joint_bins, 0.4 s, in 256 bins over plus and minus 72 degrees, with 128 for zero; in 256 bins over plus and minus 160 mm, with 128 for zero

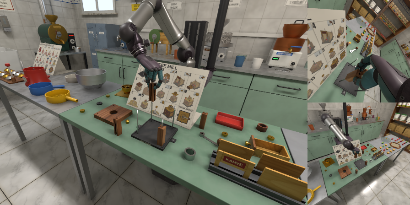R joints 53 41 55 95 6 62 -99, 492 6 206, 1 2 -100, -2 100 2, 19, tips 15 30 124, 23 64 125, 6 64 125, -10 43 56, -22 42 51. Torso joints 667. Base. Camera 1013 303 419, -78 -43 -45, -50 86 4

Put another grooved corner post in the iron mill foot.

125 137 123 132 124 118 125 11 128 128 128 128 128 128 128 128 128 128 128 128 128 128 128 128 128 128 128
